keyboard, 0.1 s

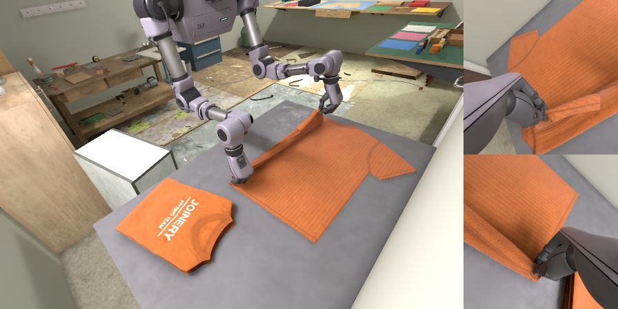R -34 643 636, -32 89 32, 62 45 -64, 0, tips 14 38 125, 21 53 126, 5 52 126, -11 47 121, -28 48 109. L 367 566 948, -32 89 33, -62 -46 63, 0, tips 12 -39 124, 21 -50 126, 5 -52 126, -11 -47 122, -28 -48 109. Base. Camera 696, -6 64 77, 100 10 0

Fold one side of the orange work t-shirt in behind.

R> d2 f3 s2 i1 L> d7 f10 s6 i1 j1
